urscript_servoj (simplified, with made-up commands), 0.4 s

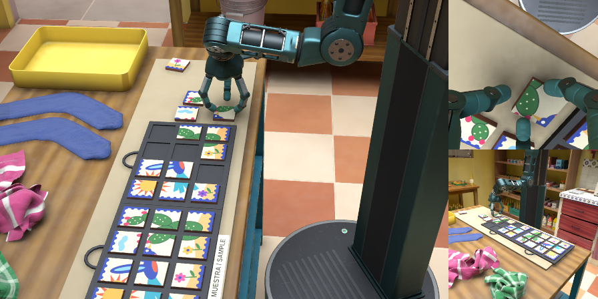R joints 27 1 97 -40 -95 -96, 319 -202 33, 0 0 -100, 44 90 0, 46, tips 0 -25 150, 31 18 152, -30 17 152. Torso joints 811. Base. Camera 680 946 879, -23 -74 -64, -95 32 -3
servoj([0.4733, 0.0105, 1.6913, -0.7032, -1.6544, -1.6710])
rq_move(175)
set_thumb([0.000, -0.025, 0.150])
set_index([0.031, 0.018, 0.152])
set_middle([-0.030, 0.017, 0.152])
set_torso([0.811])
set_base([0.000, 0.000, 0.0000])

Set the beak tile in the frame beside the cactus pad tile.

servoj([0.4609, 0.0183, 1.7572, -0.7107, -1.7181, -1.7097])
rq_move(201)
set_thumb([0.000, -0.024, 0.149])
set_index([0.019, 0.011, 0.149])
set_middle([-0.018, 0.010, 0.148])
set_base([0.000, 0.000, 0.0002])
